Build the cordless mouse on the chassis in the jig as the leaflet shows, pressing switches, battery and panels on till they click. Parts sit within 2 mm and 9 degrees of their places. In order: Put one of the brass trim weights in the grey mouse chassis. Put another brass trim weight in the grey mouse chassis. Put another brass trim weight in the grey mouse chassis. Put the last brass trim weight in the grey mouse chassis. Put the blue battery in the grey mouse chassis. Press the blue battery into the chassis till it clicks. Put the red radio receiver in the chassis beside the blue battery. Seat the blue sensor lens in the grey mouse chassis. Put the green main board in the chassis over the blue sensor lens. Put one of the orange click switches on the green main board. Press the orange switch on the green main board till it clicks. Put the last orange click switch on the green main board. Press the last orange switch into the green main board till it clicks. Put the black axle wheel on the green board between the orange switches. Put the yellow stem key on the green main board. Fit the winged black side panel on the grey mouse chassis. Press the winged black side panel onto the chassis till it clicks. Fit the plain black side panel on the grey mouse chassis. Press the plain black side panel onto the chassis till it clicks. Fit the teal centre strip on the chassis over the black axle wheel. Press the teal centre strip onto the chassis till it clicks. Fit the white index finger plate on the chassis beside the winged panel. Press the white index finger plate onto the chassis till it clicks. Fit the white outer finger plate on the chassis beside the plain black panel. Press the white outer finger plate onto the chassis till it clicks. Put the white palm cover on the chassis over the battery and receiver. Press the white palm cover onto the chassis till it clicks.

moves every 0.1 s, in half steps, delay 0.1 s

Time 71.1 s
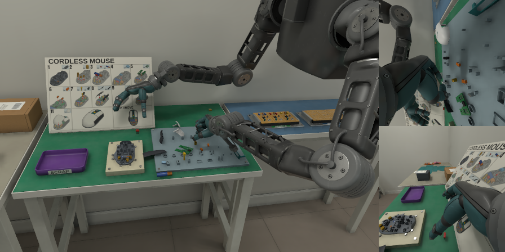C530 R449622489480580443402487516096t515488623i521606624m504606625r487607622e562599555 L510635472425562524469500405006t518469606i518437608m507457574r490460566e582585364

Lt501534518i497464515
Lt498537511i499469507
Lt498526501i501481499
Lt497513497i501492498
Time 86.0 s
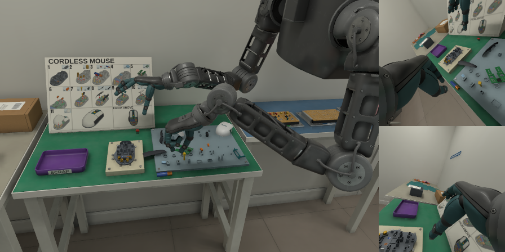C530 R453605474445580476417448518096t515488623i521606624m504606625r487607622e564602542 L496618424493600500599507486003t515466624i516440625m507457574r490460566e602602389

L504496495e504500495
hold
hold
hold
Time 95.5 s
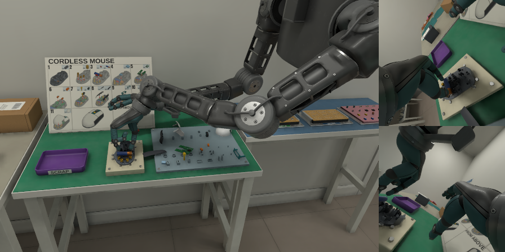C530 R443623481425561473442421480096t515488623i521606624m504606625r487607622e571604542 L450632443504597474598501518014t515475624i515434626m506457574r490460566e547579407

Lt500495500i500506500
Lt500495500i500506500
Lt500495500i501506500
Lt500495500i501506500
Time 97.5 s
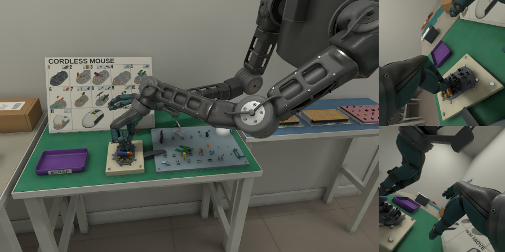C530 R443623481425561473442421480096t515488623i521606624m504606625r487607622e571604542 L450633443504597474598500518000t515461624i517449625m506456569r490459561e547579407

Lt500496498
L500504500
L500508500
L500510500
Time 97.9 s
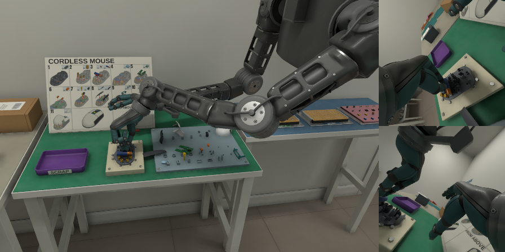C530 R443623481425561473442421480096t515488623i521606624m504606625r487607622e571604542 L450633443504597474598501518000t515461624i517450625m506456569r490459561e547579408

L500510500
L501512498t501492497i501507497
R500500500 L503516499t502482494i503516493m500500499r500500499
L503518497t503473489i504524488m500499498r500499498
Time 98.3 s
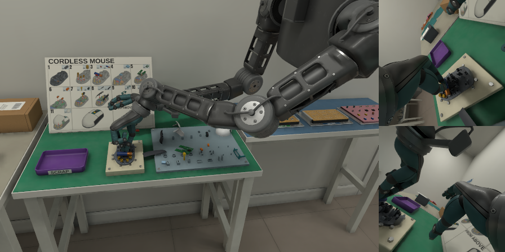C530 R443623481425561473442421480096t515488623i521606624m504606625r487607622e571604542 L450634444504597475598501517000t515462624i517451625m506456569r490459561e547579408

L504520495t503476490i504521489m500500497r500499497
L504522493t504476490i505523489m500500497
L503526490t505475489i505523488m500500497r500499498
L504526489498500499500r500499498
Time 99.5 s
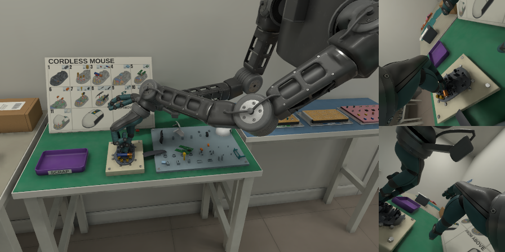C530 R442623481425561473442421480096t515488623i521606624m504606625r487607622e570604542 L449636445503597475599501517000t511459624i517450625m506456566r490458559e547579410

Lt504494498i501504499m500500499r500500499
Lt504498499i500501500
L501502498t503502500i497496501m500500502r500500502
Lt503500500i499500500m500500504r500501504
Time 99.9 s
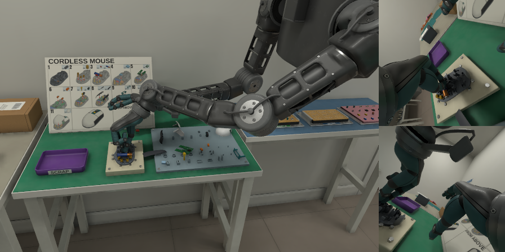C530 R442623481425561473442421480096t515488623i521606624m504606625r487607622e570604542 L449636445503597475599501517000t511458624i518450625m506456566r490458558e547579410

Lt503498499i500501499m500500504
R506496502 Lt503497499i501503499m500500502r500500501
R517486507498500499500e512500516 Lm500500499
R534474513494500498500e517496545
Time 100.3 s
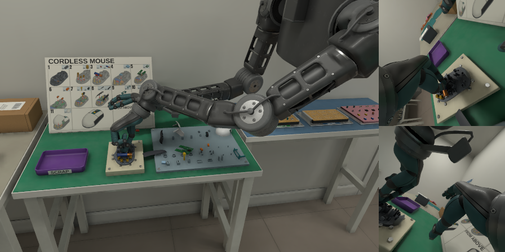C530 R443622481425561473442421480096t515488623i521606624m504606625r487607622e571604541 L450636445503597475599501517000t511458623i518449625m506456570r490459562e547579410

R552458520490500499500 Lr500500499
R567448527484500497500
R573442527482500497500 Li500502499
R569444528482500497500
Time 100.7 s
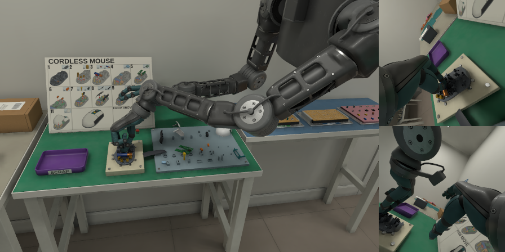C530 R452615484426560469441420485096t515488623i521606624m504606625r487607622e577602553 L450636445503597475599501517000t511458623i519449625m506456568r490459561e547579410

R552456520486500498500
R536472513492500498500 Lt503498499
R515486505496500499500
hold
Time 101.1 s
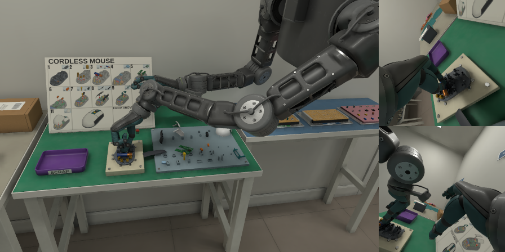C530 R464606488428559463439421493096t515488623i521606624m504606625r487607622e585599562 L450636445503597475599501517000t512458623i519449625m506456568r490459561e547579410

R500500500
R500500500
hold
L503486490
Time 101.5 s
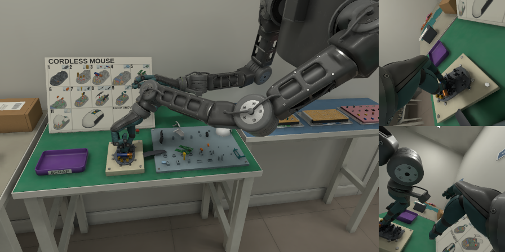C530 R464606488428559463439421494096t515488623i521606624m504606625r487607622e585599563 L450636445503597475599501517000t512458623i519449625m506456568r490459561e547579410

L508464475
L512440460t502498499
L515426450i500502499
L514428454
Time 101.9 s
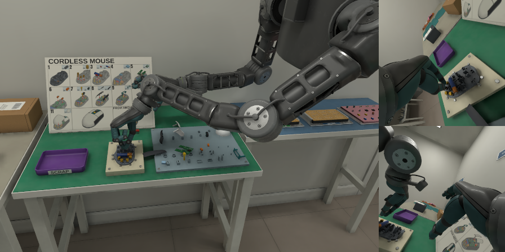C530 R464606488428559463439421493096t515488623i521606624m504606625r487607622e585599563 L451630441503597475599501517000t512458623i519449625m506456568r490459561e548580404

L511444464i500501500
L506466479
hold
hold
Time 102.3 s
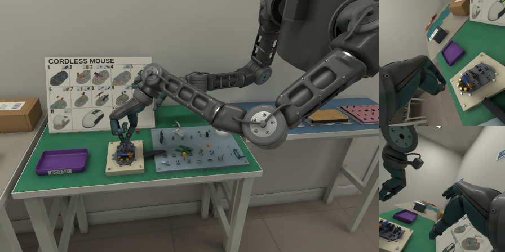C530 R464606488428559463439421494096t515488623i521606624m504606625r487607622e585599563 L454618433503597475599501517000t512459622i519449626m506456568r490459561e550580396

Lt502498500
L500500500
hold
R497498501500502500500
R494496506501506498500e497502495
R488494513502512494500e494504494 Li500502499
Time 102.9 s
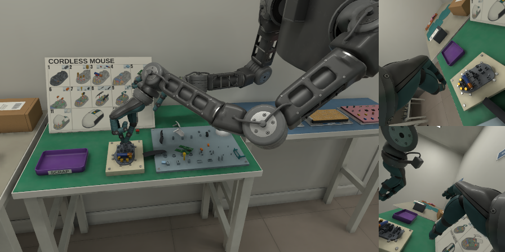C530 R464605489428559464439421494096t515488623i521606624m504606625r487607622e585599563 L454618433503597475599501517000t512459623i519449626m506456568r490459561e550580396

R485496516504518489500e488504490
R485500516507522483500e485504489
R491508514512522474500e481504486
R500518508514516467500e480506483
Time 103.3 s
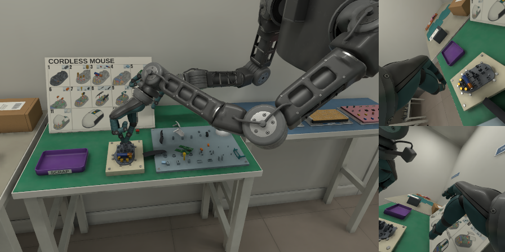C530 R461605492429565473433426499096t515488623i521606624m504606625r487607622e583600561 L454618433503597475599501517000t512459623i519449625m506456568r490459561e550580396

R513528498517508459500e478506483
R529534488521498454500e478506483
R543534476524488451500e476504482
R554530467522478450500e476504482
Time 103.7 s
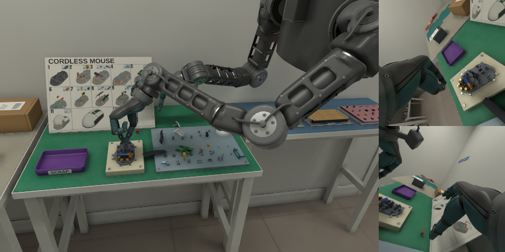C530 R464611492447584486416446496096t515488623i521606624m504606625r487607622e579601558 L454618433503597475599501517000t512459623i519449625m506456568r490459561e550580396

R562524461521470452500e478502483
R566518462519464460500e479502485
R563510465514464467500e483502488
R552504474512470474500e486502491
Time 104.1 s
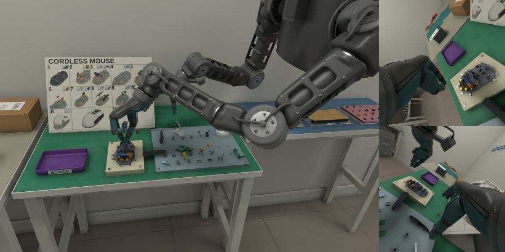C530 R480617485482598493407481469096t515488623i521606624m504606625r487607622e575602554 L453618433503597475599501517000t512459623i519449625m506456568r490459561e550580396

R534500483507478483500e490500493
R518500491503488490500
hold
hold
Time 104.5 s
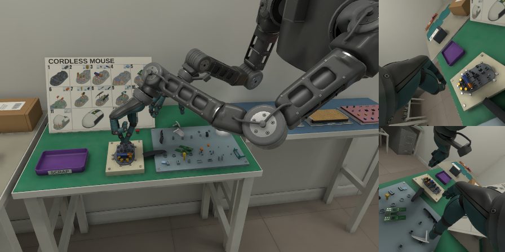C530 R487617482493600496410492456096t515488623i521606624m504606625r487607622e573602553 L454618433503597475599501517000t512459623i519449625m506456568r490459561e550580396

hold
R472500502501492503500 L501500504502516501500t502499500i500501500
R444500504502484507500 L503500509504532501500t502504500i500496501m500500502r500500502e513502466
R414500507503480509500 L503500524505548504500t502510500i499489501m500500505r500501504e515502459
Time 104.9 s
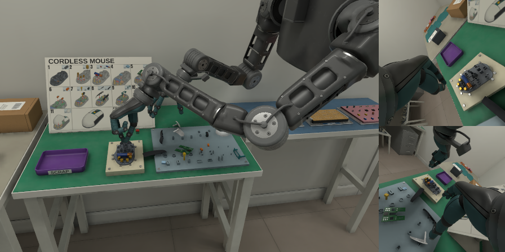C530 R485617482493600496411492455096t515488623i521606624m504606625r487607622e571602553 L454618433502597475599501514000t512459623i519449625m506456568r490459561e550580395

R403500508502478507500 L502500540506558506500t502512501i499486501m500500505r500501505
R395500507502480507500 L504502560506562506500t501509501i499490500m500500504
R395500507502482507500 L505502573504562508500t500504501i498495500
R395500507504482508500 L505504585501562509500i498500499
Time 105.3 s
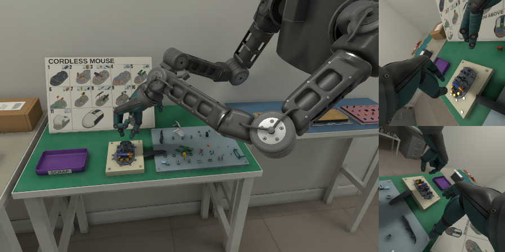C530 R464618483488599497420488441096t515488623i521606624m504606625r487607622e557598554 L454618443488597481596506471009t514470624i518436626m506456574r490460566e553581389

R395500507504482508500 L505508594500564508500t500499500
R395498507502482507500 L503512599497562510500t501499500
R395498507502482507500 L503516599495562511500t501499500
R395498507504480508500 L505524598492562512500i499500500
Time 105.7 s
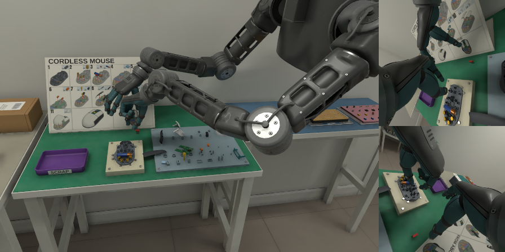C530 R442618484484599497429487431096t515488623i521606624m504606625r487607622e541591552 L454620462475596487574511434008t514470624i516437625m506456574r490460566e550579391

R400500507504480508500 L505526594491560514500t500499500
R417500506504480508500 L505534585490560514500t500499500
R440502504504484508500 L504540576487560515500
R468502503503490505500 L504548562485558516500
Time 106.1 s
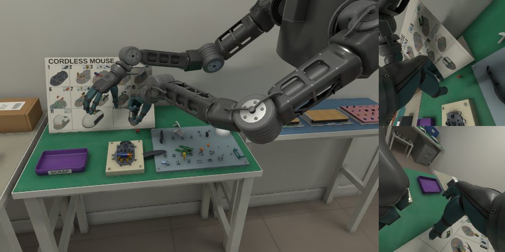C530 R423618486480598497441486421096t515488623i521606624m504606625r487607622e527581546 L454625481462592494539510408007t515469624i515437625m506456574r490460566e545575398

L504554547482556517500
L504550526485546514500
L502538513488534511500e489484524
L501522503494520506500e491488510
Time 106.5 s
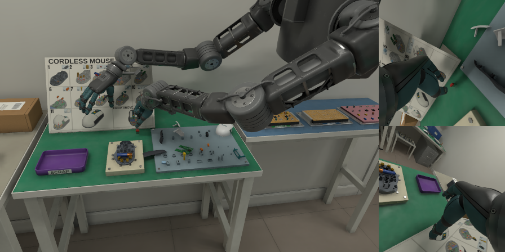C530 R421618486479598498443485419096t515488623i521606624m504606625r487607622e524579544 L454635490451587500505503400007t515469624i515437625m506456574r490460566e541572407

hold
hold
hold
hold
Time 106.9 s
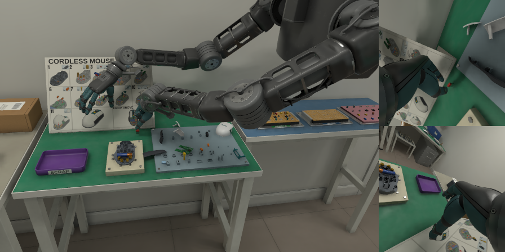C530 R421618486478598497443485419096t515488623i521606624m504606625r487607622e524579544 L454637490449586501498500400007t515469624i515437625m506456574r490460566e540570408

L498512499
L498522499e498498512
L499528502e497496516
L498524499498500499500e497494516
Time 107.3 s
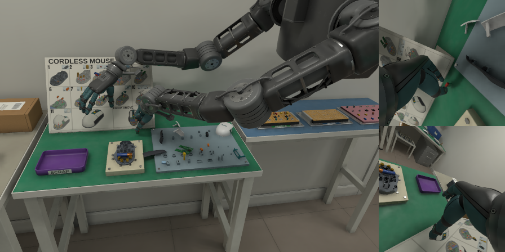C530 R421618486478598498443485419096t515488623i521606624m504606625r487607622e524579544 L454640490449586501498501400007t515469624i515437625m506456574r490460566e540571410

L498518499e499498510
L500506500500500500500
L500500500
hold
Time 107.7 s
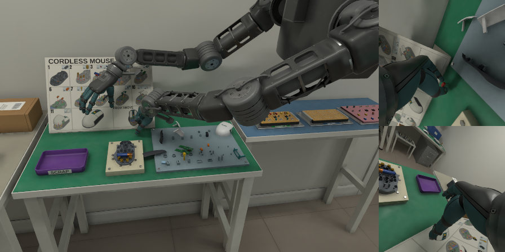C530 R421618486478598498443485419096t515488623i521606624m504606625r487607622e524579544 L454642490449586501499500400007t515469624i515437625m506456574r490460566e539570412

hold
Lt500496500i500504500
hold
Le496492501
Lt500496500i500504500
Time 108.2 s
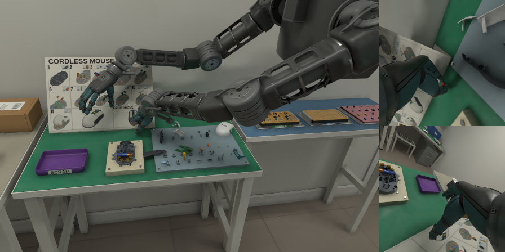C530 R421618486478598497443485419096t515488623i521606624m504606625r487607622e524579544 L454642490449586501499500400005t515467624i515438626m506456574r490460566e539570411

L498500499i500504500
Lt500497500
Lt500496500i501505500
Lt501499499i501503499
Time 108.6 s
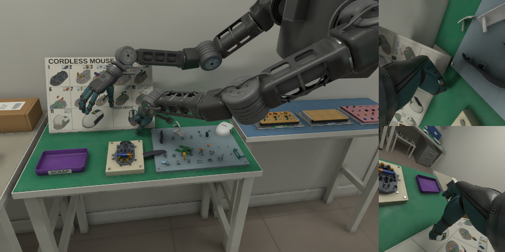C530 R421618486478598497443485419096t515488623i521606624m504606625r487607622e524578544 L454642490449586501498500400000t515463624i516443626m506456574r490460566e539569412

Lt501497499i501505498m500500498r500500498
Lt501495499i501505498m500500497r500500497
Lt500494499i500506499
Lm500500497r500500497
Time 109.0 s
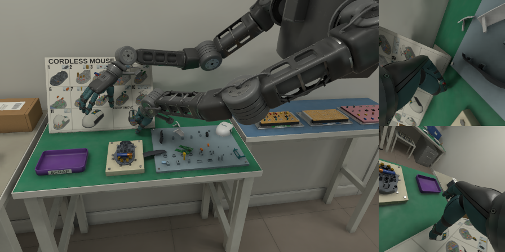C530 R421618486478598497443485419096t515488623i521606624m504606625r487607622e524578544 L454642490449586501499500400000t515463624i516445625m506456573r490460564e539569411

hold
Li501506498m500500497r500499498
hold
L500498500
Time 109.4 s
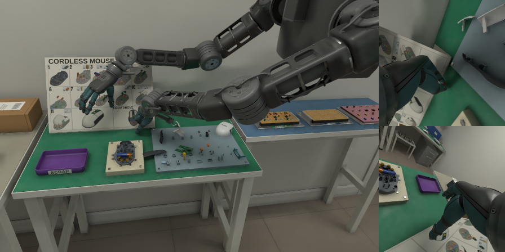C530 R421618486478598497443485419096t515488623i521606624m504606625r487607622e524578544 L454642490449586501499500400000t514462625i516445626m506456570r490460562e539569411

L500486500
L499468496
L498442466500494500500
L496428432500490500500
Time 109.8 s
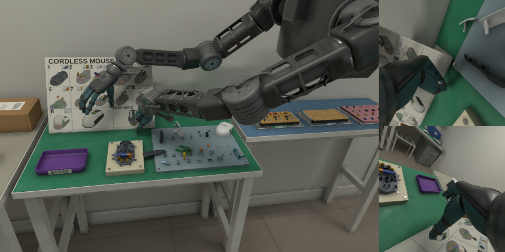C530 R421618486478598497443485419096t515488623i521606624m504606625r487607622e524578544 L454641490449586501499500400000t514462625i516445626m506456568r490459561e538568410

L495440396500488500500
L495460381501490498500
R500502500 L495480375501490498500e522486402
L495490375500490500500e527486412
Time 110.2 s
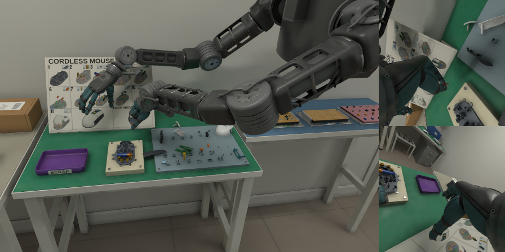C530 R421618486478598497443485419096t515488623i521606624m504606625r487607622e524578544 L453628472449586497506500400000t514462625i516445626m506456568r490459561e539564390

L493506372500490500500e532492422
L495520379500490500500
L497534407500490500500
L499538443500492500500
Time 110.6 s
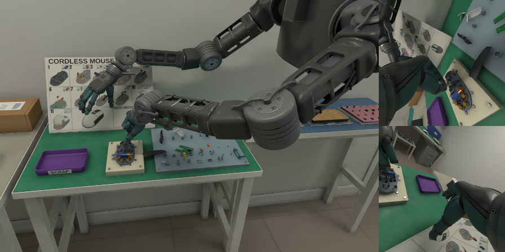C530 R420618486478598497443485419096t515488623i521606624m504606625r487607622e524579544 L452628446450586494513500401000t514462625i516445626m506456568r490459561e545563374

L498528474500494500500t502495498
hold
hold
hold
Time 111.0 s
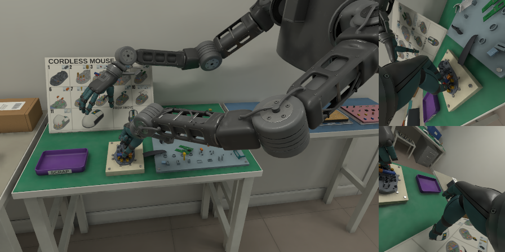C530 R421618486478598497443485419096t515488623i521606624m504606625r487607622e524579544 L451633438450586491517500401000t515463624i516445626m506456568r490459561e548564371

hold
hold
hold
L499500502
hold
